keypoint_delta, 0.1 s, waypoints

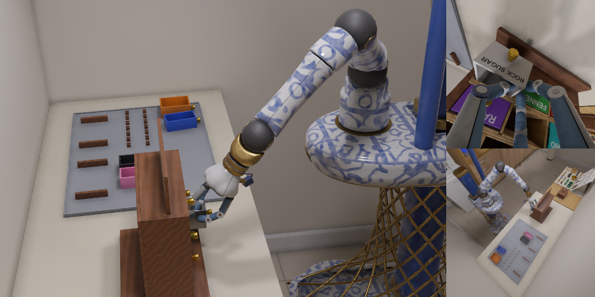R -88 953 1337, -58 81 -3, 12 5 -99, 16, tips 0 -19 147, 12 9 146, -13 8 146. Base. Camera 1871, -1 50 86, 100 3 0

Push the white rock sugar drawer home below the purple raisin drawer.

R508490499498500507500500494t500498500i504501500m497501501 B500500500
